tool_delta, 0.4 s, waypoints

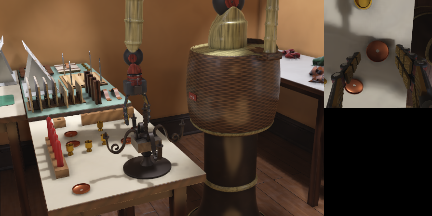R -127 569 1535, 0 100 -1, 93 0 36, 75. Base. Camera 1378, -1 32 95, 100 3 0

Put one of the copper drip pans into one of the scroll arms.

R499500500500501500500 B501500500
